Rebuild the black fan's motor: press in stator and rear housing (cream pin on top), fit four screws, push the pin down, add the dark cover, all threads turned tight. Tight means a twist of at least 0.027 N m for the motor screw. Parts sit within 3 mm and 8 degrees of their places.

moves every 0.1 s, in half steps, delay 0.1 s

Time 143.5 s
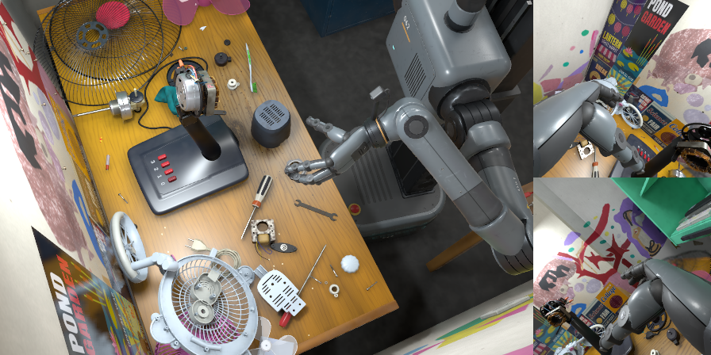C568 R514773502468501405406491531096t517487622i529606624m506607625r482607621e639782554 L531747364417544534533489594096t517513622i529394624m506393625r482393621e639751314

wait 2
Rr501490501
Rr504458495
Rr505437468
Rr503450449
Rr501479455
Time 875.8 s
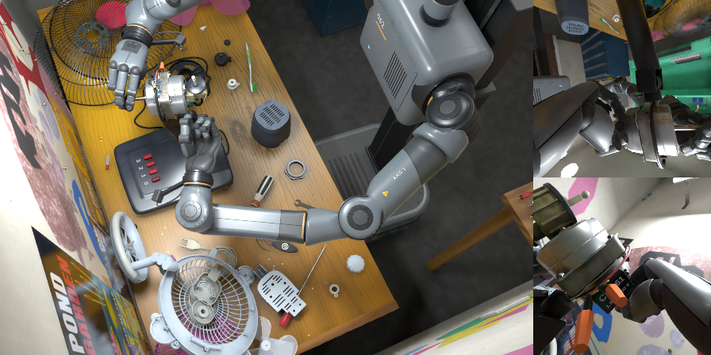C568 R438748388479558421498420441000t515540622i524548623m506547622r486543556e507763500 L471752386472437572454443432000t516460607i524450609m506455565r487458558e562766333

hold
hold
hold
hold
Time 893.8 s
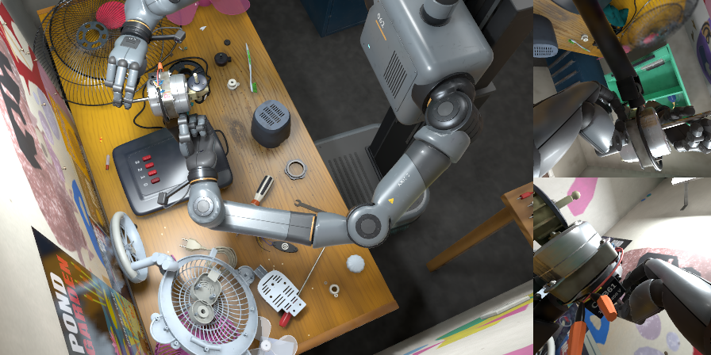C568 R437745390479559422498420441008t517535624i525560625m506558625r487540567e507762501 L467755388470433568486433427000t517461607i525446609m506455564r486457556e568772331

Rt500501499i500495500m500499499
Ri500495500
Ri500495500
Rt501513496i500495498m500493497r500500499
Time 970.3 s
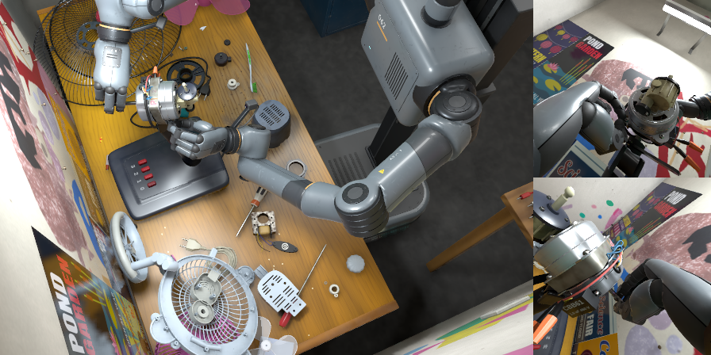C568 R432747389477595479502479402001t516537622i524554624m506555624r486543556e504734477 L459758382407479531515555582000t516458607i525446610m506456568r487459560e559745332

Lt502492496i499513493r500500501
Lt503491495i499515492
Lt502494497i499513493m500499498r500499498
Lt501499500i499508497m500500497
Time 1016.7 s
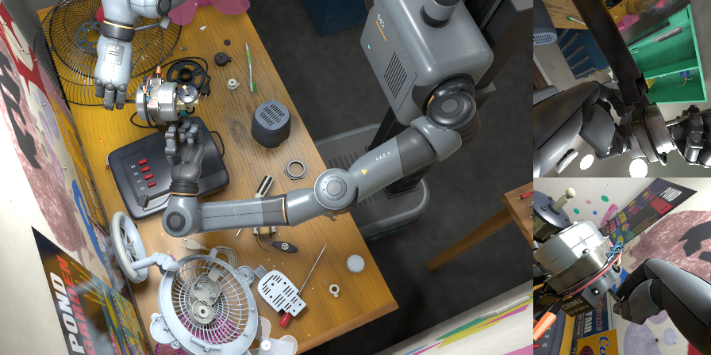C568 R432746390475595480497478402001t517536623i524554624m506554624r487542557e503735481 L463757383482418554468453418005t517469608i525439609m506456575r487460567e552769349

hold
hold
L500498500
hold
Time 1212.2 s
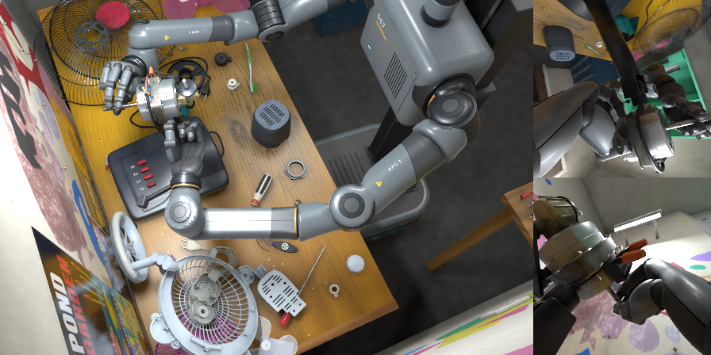C568 R433747387484497401496400504001t517536623i524553624m506553624r486543556e515783474 L463754384476441577472428437007t517471608i525440609m506456575r487459566e557761337

L516534470497500501500t500497499
L521548454489500498500
L523554446478500494500
L526558441459498487500
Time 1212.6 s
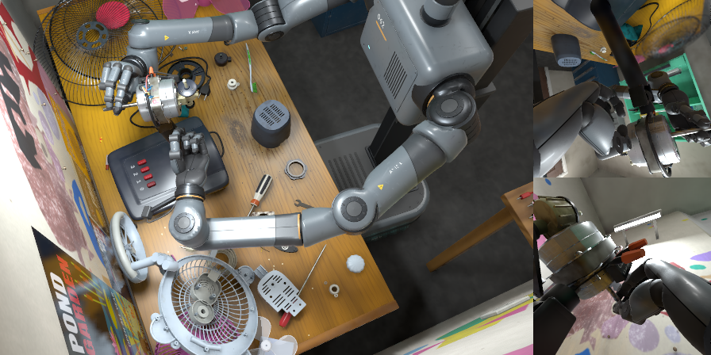C568 R433747387484497401496400504001t517536623i524553624m506553624r486543556e515783474 L466763377475446581471425441004t518468607i525439609m506456575r487459566e560762334

L526560441445498483500
L526558446437498480500
L526560450435498479500
L524558456438496479500
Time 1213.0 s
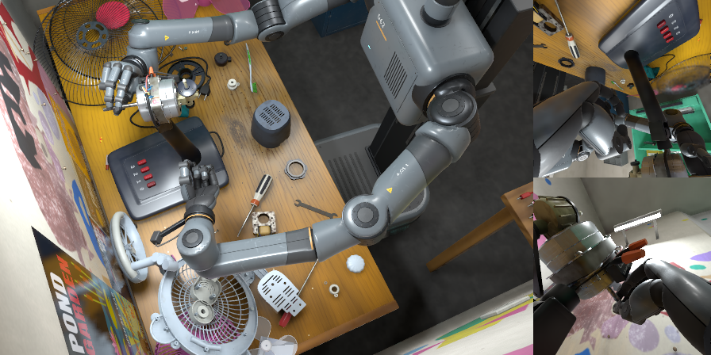C568 R433747387484497401496400504001t517536623i524553624m506553624r486543556e515783474 L471777365470485594462411474004t518468607i525439609m506456575r487459566e565753327

L524558461439496477500e508446486
L522556467437496476500
L520556470437496476500
L520558475440496475500
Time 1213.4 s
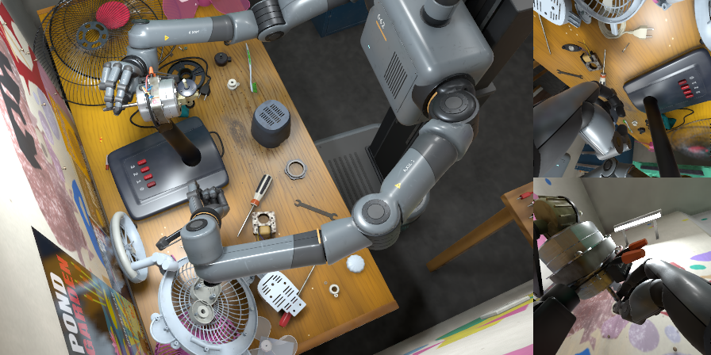C568 R433747387484497401496400504001t517536623i524553624m506553624r486543556e515783474 L476792356469534589448416513004t518468607i525439609m506456575r487459566e566743325

L518558478440496475500
L517558484438496474500
L514558488438496474500
L512562491439496473500
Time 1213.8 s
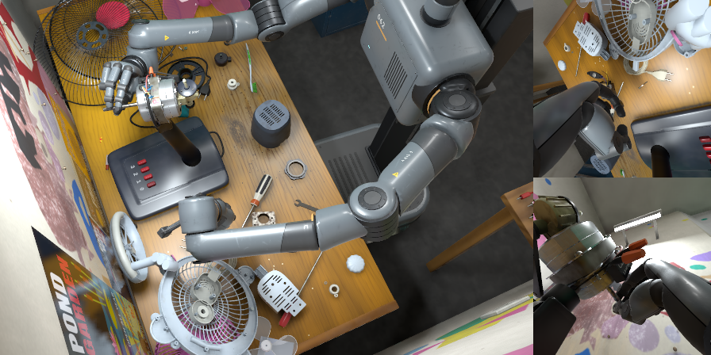C568 R433747387484497401496400504001t517536623i524553624m506553624r486543556e515783474 L480806350476573564434440545004t518468607i525439609m506456575r487459566e560737330

L510562495439496473500
L508564498438498474500
L506566501440498475500
L504566505448498478500
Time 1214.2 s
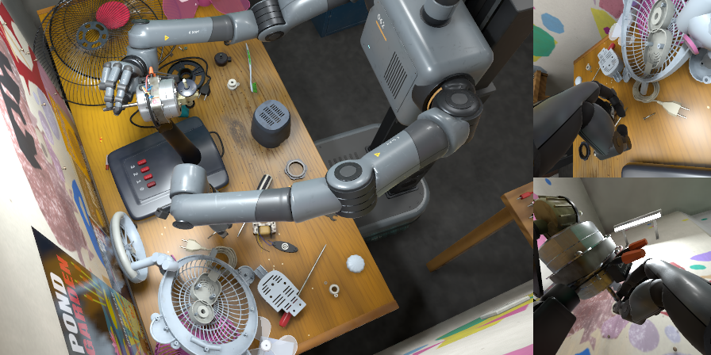C568 R433747387484497401496400504001t517536623i524553624m506553624r486543556e515783474 L482820347492597524425478563004t518468607i525439609m506456575r487459566e548740345

L502564508461498483500
L500558507477498491500
L502550504
L502528501
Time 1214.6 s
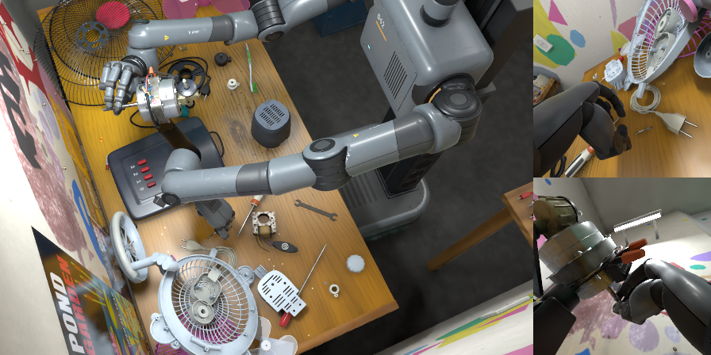C568 R433747387484496401496400504001t517536623i524553624m506553624r486543556e515783474 L483833347502600500423501564004t518468607i525439609m506456575r487459566e543751358

L502510501
hold
Rt504532485m500485492
L502502501
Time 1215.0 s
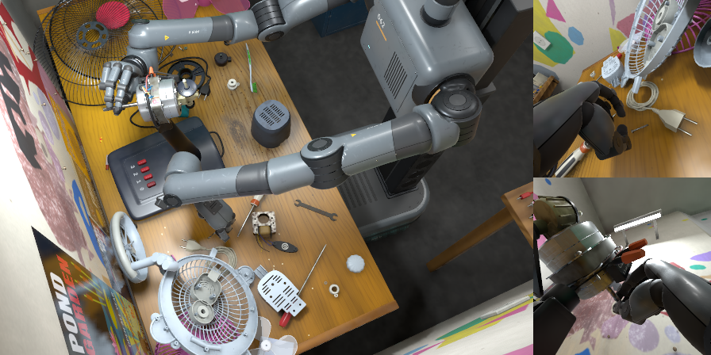C568 R433747387484497401496400504001t517536623i524553624m506553624r486543556e515783474 L483836347501600500423501564004t518468607i525439609m506456575r487459566e543752359

L501516503
L500532504
L500538504500498500500
L500534504
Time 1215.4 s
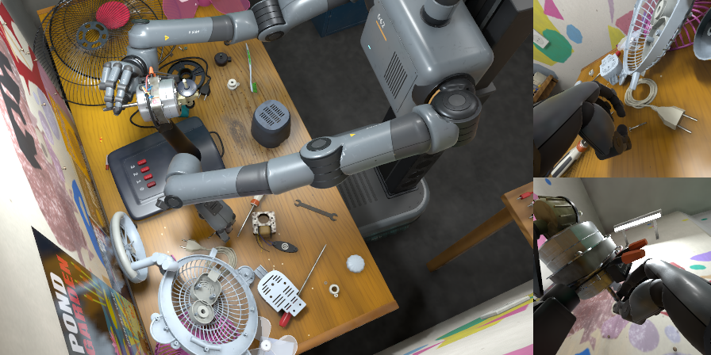C568 R433747387484497401496400504001t517536623i524553624m506553624r486543556e515783474 L483841347501600500423501564004t518468607i525439609m506456575r487459566e543758362

L501520503
hold
hold
hold
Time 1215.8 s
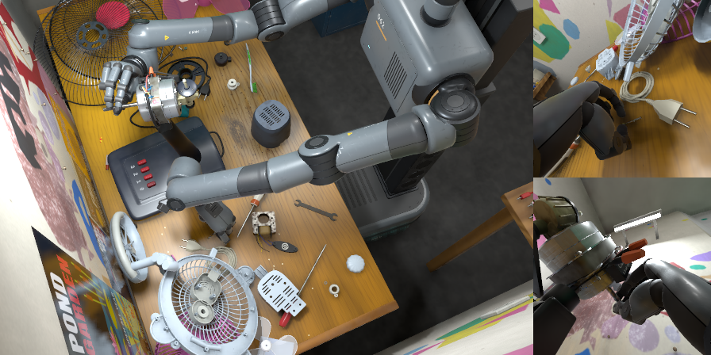C568 R433747387484497401496400504001t517536623i524553624m506553624r486543556e515783474 L483844347501600500423501563004t518468607i525439609m506456575r487459566e543760364

hold
hold
hold
L499498502
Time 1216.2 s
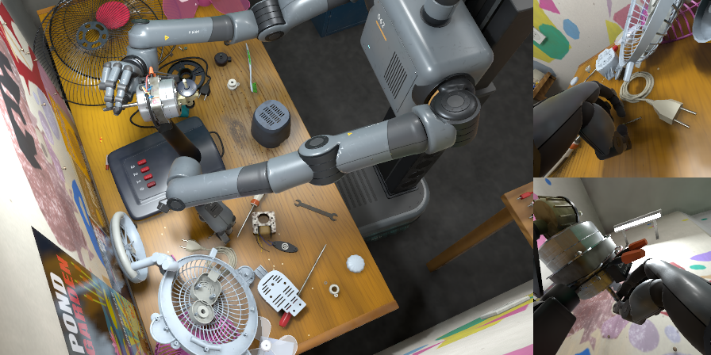C568 R433747387484497401496400504001t517536623i524553624m506553624r486543556e515783474 L483844347501600500423501563004t518468607i525439609m506456575r487459566e543760364

hold
hold
hold
L503506499
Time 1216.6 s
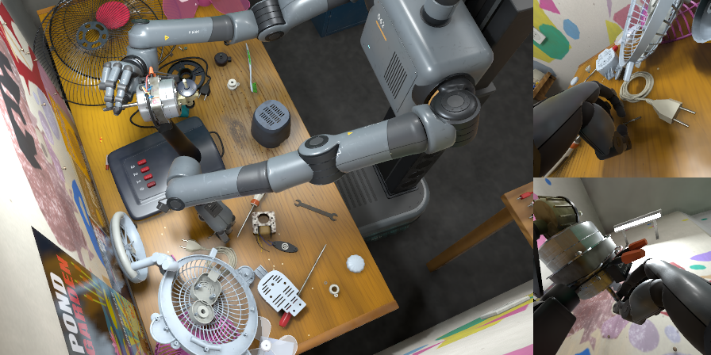C568 R433747387484497401496400504001t517536623i524553624m506553624r486543556e515783474 L483844348501600500423501563004t518468607i525439609m506456575r487459566e543760364

L505512499499500502500
L503512499
L503508499
L502504501
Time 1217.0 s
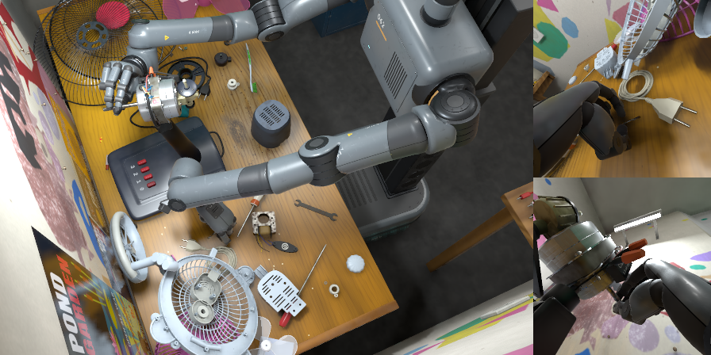C568 R433747387484497401496400504001t517536623i524553624m506553624r486543556e515783474 L483846347501600499423501563004t518468607i525439609m506456575r487459566e543761364

hold
hold
L500502500
L500504500
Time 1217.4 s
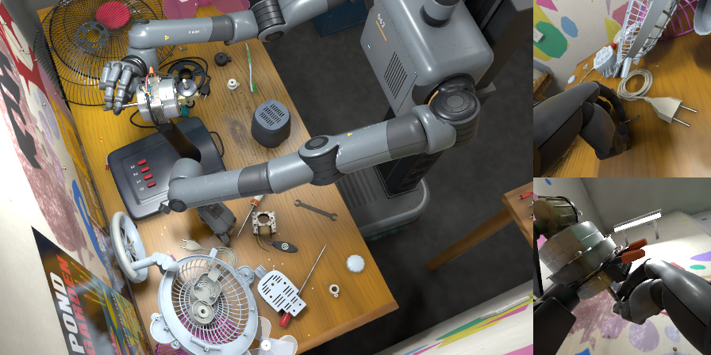C568 R433747387484497401496400504001t517536623i524553624m506553624r486543556e515783474 L484847347501600499423501563004t518468607i525439609m506456575r487459566e543762364

hold
hold
hold
L502502501
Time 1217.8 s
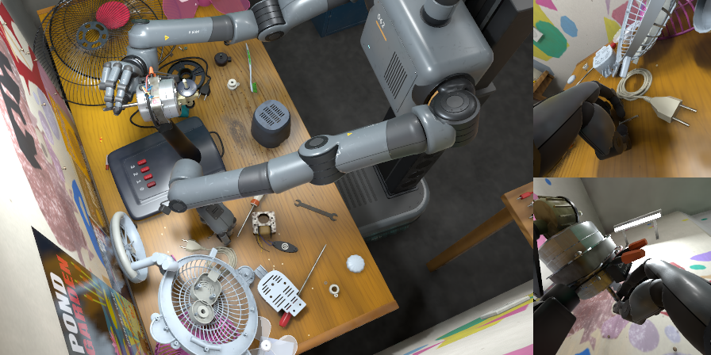C568 R433747387484497401496400504001t517536623i524553624m506553624r486543556e515783474 L484847347501600499423501563004t518468607i525439609m506456575r487459566e543762365

L502504501
hold
hold
Lt500499501i500502501
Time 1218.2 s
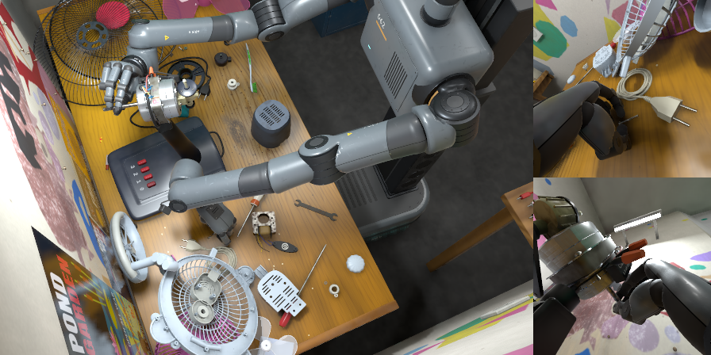C568 R433747387484497401496400504001t517536623i524553624m506553624r486543556e515783474 L484848347501600499423501563004t518468607i525439608m506456575r487459566e543763365

Lt500497501i500504501
L499500502t500496500i500505500
Lt500496500i500505500
L502502501t500497500i500505500
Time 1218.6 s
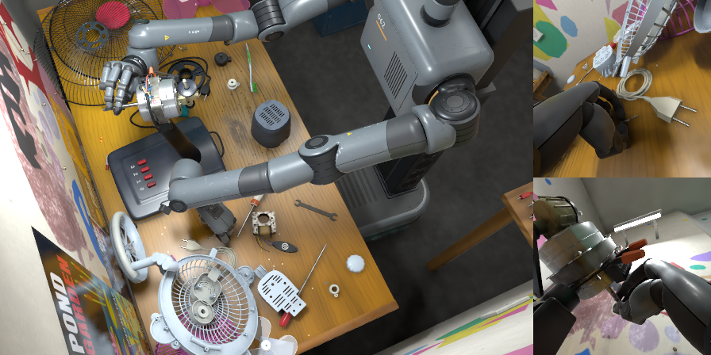C568 R433747387484496401496400504001t517536623i524553624m506553624r486543556e515783474 L483848347501600499423501563000t518465607i525444609m506456575r487459566e543763365

Lt500497500i500505500
Lt500497500
Lt500497500i500502500
Lt500500499i500501499
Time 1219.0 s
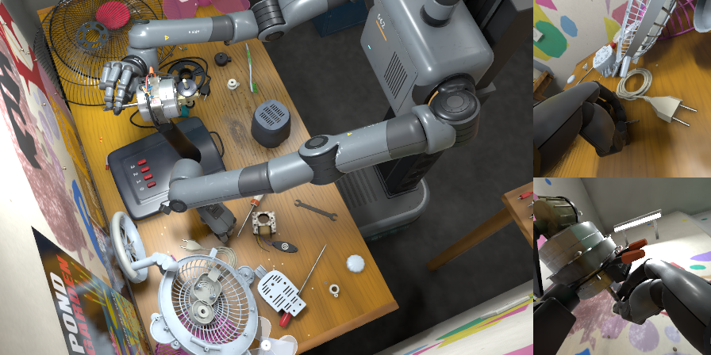C568 R433747387484496401496400504001t517536623i524553624m506553624r486543556e515783474 L484848347501600499423501563000t518462607i524448609m506456575r487459566e543763365

Lt500498499i500503498m500500497r500500498
Lr500500497
Li500503499m500500497r500500497
Lm500500497r500500497
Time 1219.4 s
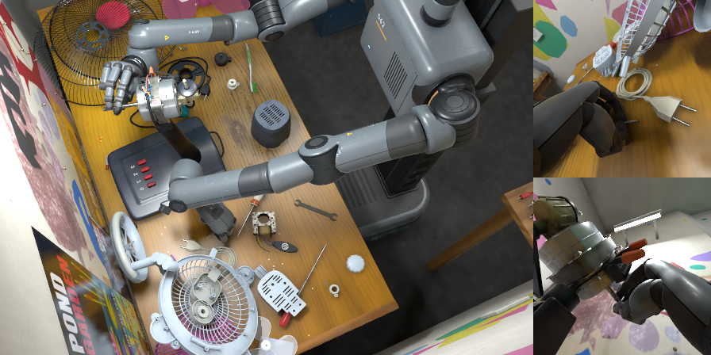C568 R433747387484496401496400504001t517536623i524553624m506553624r486543556e515783474 L484848347501600499423501563000t517462607i524449608m506456572r487459564e543763365

Lt501497499m500500497r500500497
Lm500500497r500500497
hold
L500496500m500500497r500499498
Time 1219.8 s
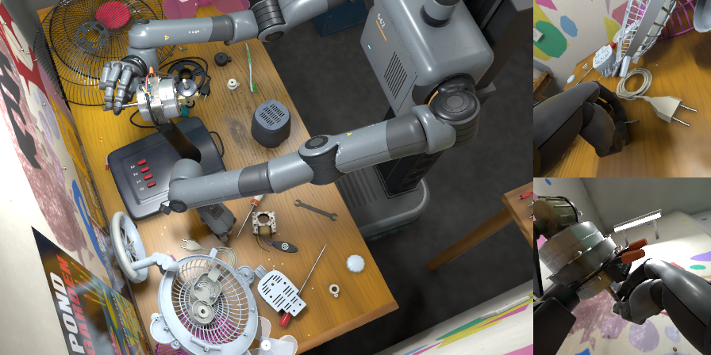C568 R433747387484496401496400504001t517536623i524553624m506553624r486543556e515783474 L484848347501600499423501563000t517462607i524449608m506456568r487459560e543763365

L500492500
L501488503
L502484501
L502480501i500504498m500499499r500499499
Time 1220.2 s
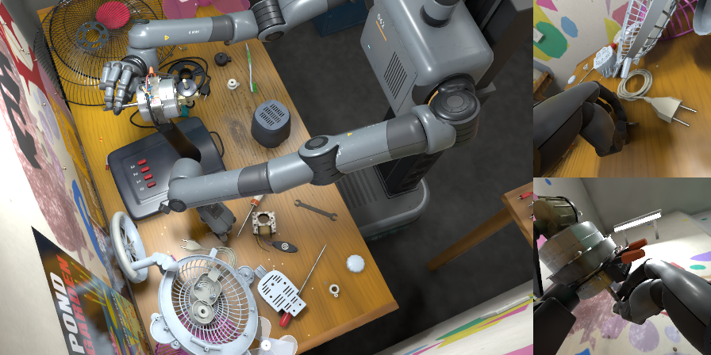C568 R433747387484496401496400504001t517536623i524553624m506553624r486543556e515783474 L484846347501600499423501563000t518461607i524449609m506456566r487458559e543760363

L500474504
L499466506
L499462506
L501474503
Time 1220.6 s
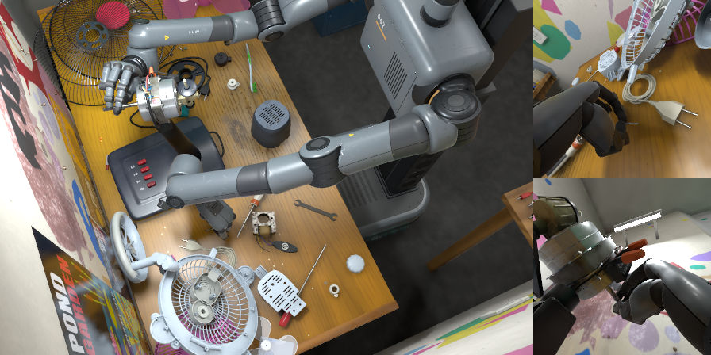C568 R433747387484496401496400504001t517536623i524553624m506553624r486543556e515783474 L483840348500600499423501563000t517462607i524450609m506455565r487457558e543754360

hold
L500498500
hold
hold
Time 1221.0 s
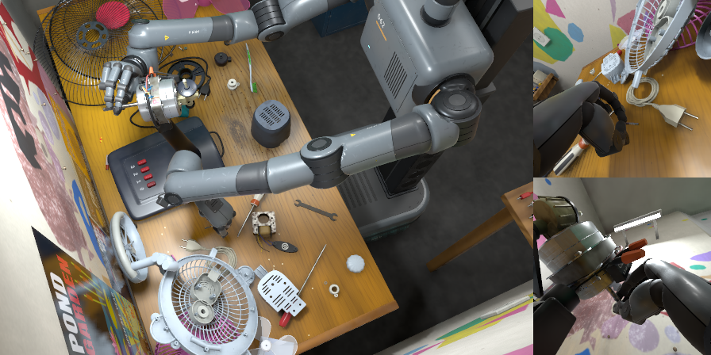C568 R433747387484496401496400504001t517536623i524553624m506553624r486543556e515783474 L483838348501600499423501563000t517462607i524450609m506455565r487457558e543753360

L502500501
hold
L500490500
L500472500
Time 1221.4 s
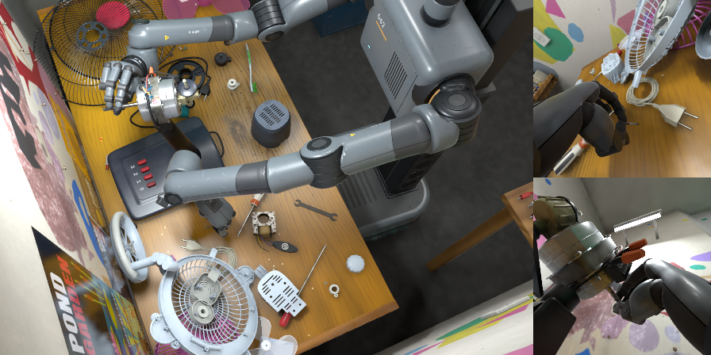C568 R433747387484496401496400504001t517536623i524553624m506553624r486543556e515783474 L483838348501600499423501563000t517462607i524450609m506455565r487457558e543753359

L505446496509504505500
Re500500500 L512422491523512512500e534408418
L521406485538518518500
L529404483551520524500
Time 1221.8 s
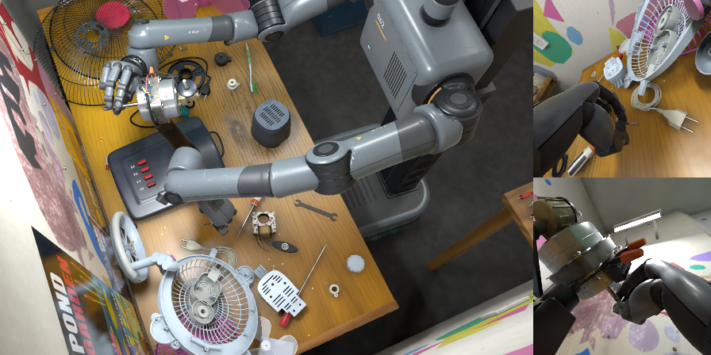C568 R433747387484496401497400504001t517536623i524553624m506553624r486543556e515783474 L484825347495599511427489567000t517462607i524450609m506455565r487457558e549737344

L532406482559520526500
L533408485561520527500
L531416491562518526500
L530426497562514526500
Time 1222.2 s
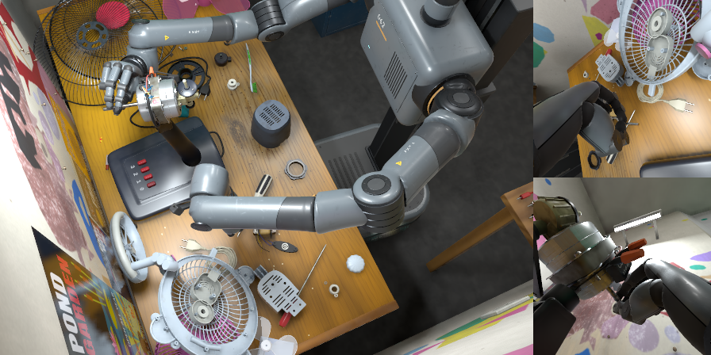C568 R433747387484496401497400504001t517536623i524553624m506553624r486543556e515783474 L490805346482584551442449563000t517462607i524450609m506455565r487457558e571728323

L526434504563510524500
L519438511565508523500
L511444521565508523500e542528477
L498450529565506521500e527528486
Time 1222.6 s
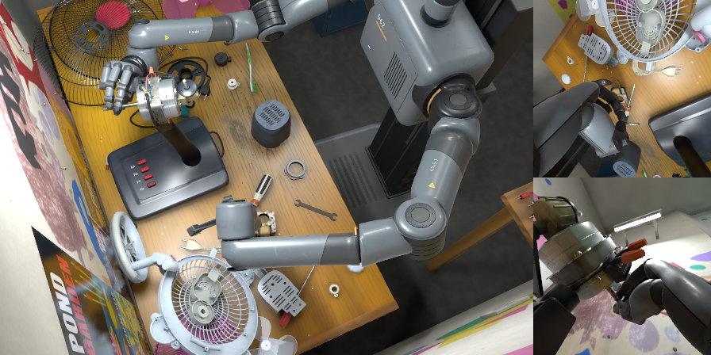C568 R433747387484497401497400504001t517536623i524553624m506553624r486543556e515783474 L495790349475548584457417535000t517462607i524450609m506455565r487457558e585732315

L486452538566504519500
L474454547568502515500
L463456557569502514500
L451456566568502511500
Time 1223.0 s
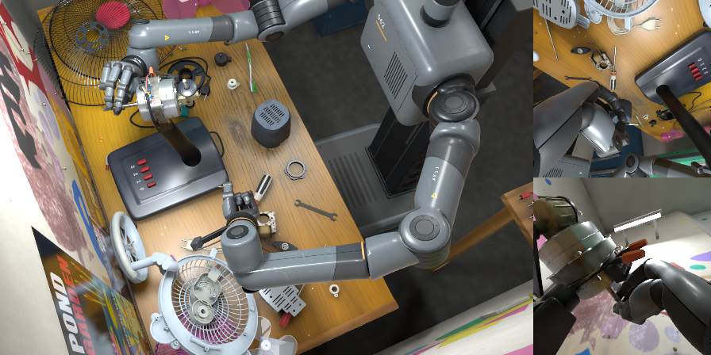C568 R433747387484497401497400504001t517536623i524553624m506553624r486543556e515783474 L491778358474500597468406492000t517462607i524450609m506455565r487457558e584742314

L442454572568502508500
L433454576569500507500
L435456573561500504500e440558545
L448462562541500502500
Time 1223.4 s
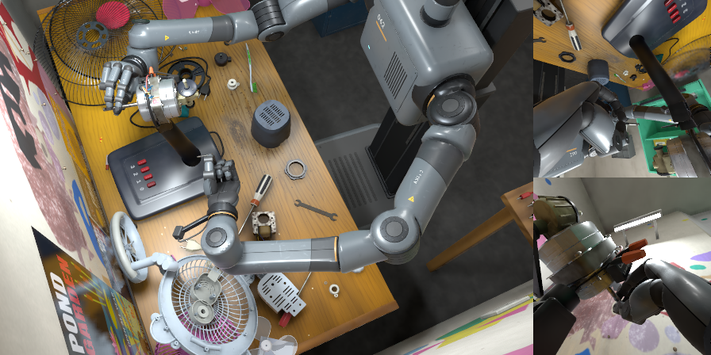C568 R433747387484497401496400504001t517536623i524553624m506553624r486543556e515783474 L479766373476454585472419448000t517462607i524450609m506455565r487457558e571755322

L464468548522498502500
L474472538509498501500
L483478527
L493488515
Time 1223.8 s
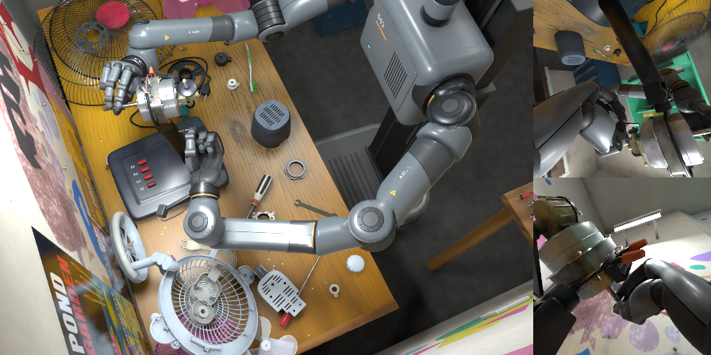C568 R433747387484497401496400504001t517536623i524553624m506553624r486543556e515783474 L471759383477442578473427437000t517462607i524450609m506455565r487457558e565757327

hold
hold
hold
hold
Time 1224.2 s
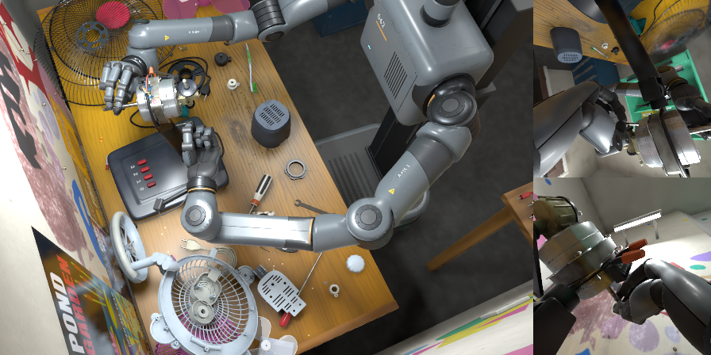C568 R433747387484496401496400504001t517536623i524553624m506553624r486543556e515783474 L471758384476442578473427437000t517462607i524450609m506455565r487457558e565757327

L496494507
L494488510501500498500
L493488512
L494492510
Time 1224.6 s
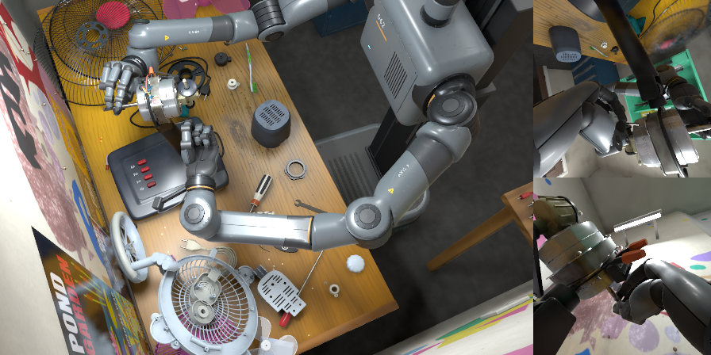C568 R433747387484496401496400504001t517536623i524553624m506553624r486543556e515783474 L470757385476441577473428437000t517462607i524450609m506455565r487457558e564756328

L495492509
L497494505
L498496503
hold
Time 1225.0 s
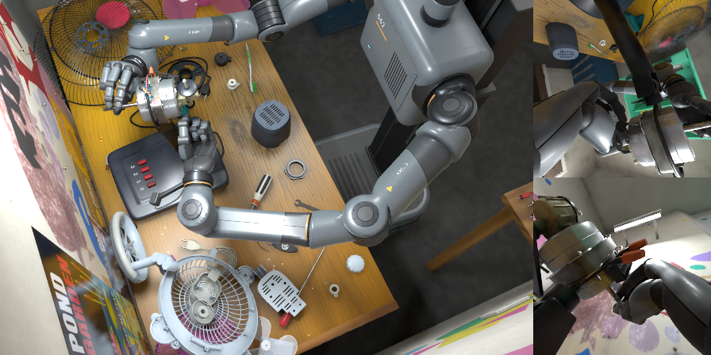C568 R433747387484497401496400504001t517536623i524553624m506553624r486543556e515783474 L468755386476441577473428437000t517462607i524450609m506455565r487457558e563756329

hold
hold
L500500500
L498500499499500502500
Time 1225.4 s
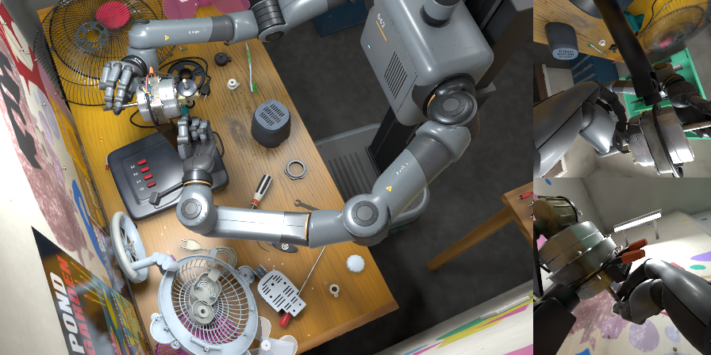C568 R433747387484496401496400504001t517536623i524553624m506553624r486543556e515783474 L468755386476441577473428437000t517462607i524450609m506455565r487457558e563756329

hold
L497498501
hold
hold
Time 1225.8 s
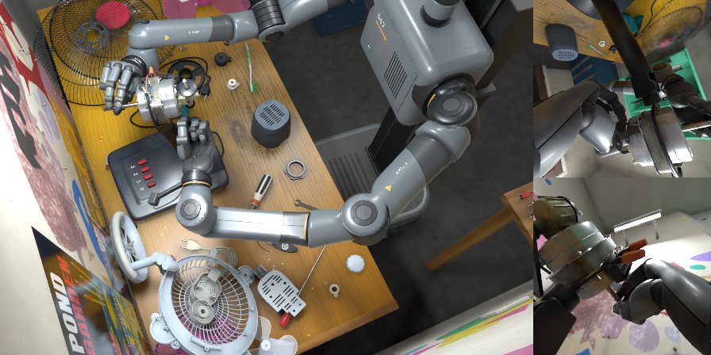C568 R433747387484497401496400504001t517536623i524553624m506553624r486543556e515783474 L468755386476442578473427437000t517462607i524450609m506455565r487457558e562756329

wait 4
L500498500
hold
L497498501
hold
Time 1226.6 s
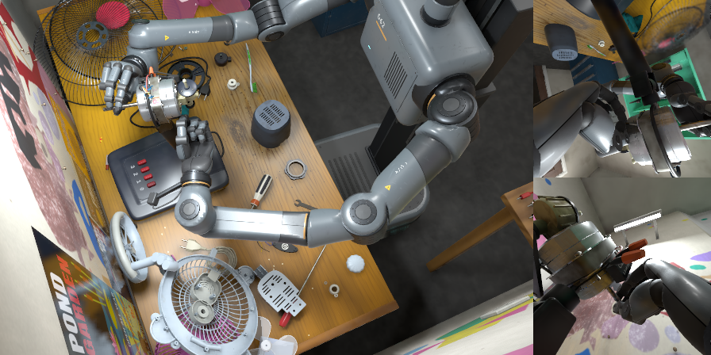C568 R433747387484496401496400504001t517536623i524553624m506553624r486543556e515783474 L468755386476442578473427437000t517462607i524450609m506455565r487457558e562756329

hold
hold
L500500500
L497500501
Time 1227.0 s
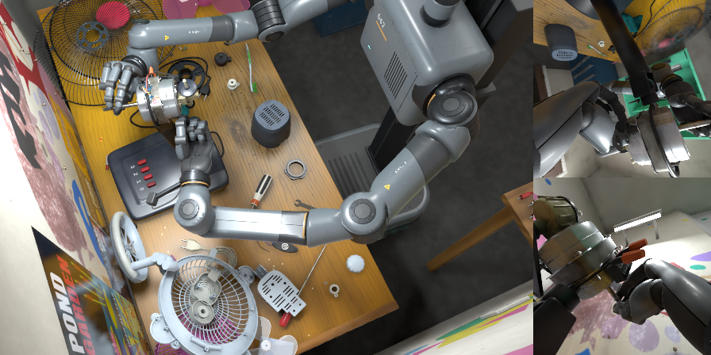C568 R433747387484496401496400504001t517536623i524553624m506553624r486543556e515783474 L467755386476442578473427437000t517462607i524450609m506455565r487457558e562756330

L497498501
L497498501
hold
hold
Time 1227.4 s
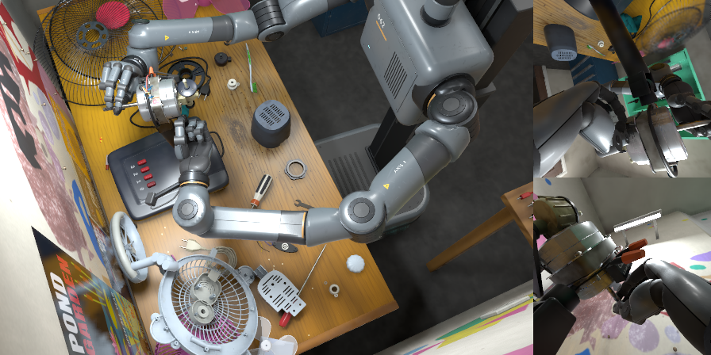C568 R433747387484497401496400504001t517536623i524553624m506553624r486543556e515783474 L466755386476442578473427437000t517462607i524450609m506455565r487457558e561756330

hold
L501496498501506491500
L502494497503510483500
L500494496505514480500
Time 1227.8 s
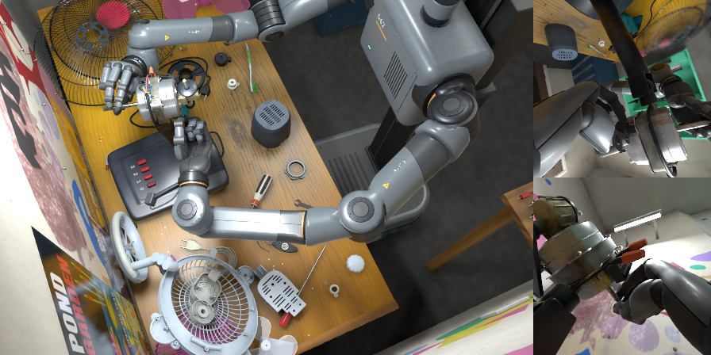C568 R433747387484497401496400504001t517536623i524553624m506553624r486543556e515783474 L466755385476442578468429437000t517462607i524450609m506455565r487457558e560755332

L499494497505516480500i500504497
L497494498505516480500
L497496498504514482500
L497496498503510488500
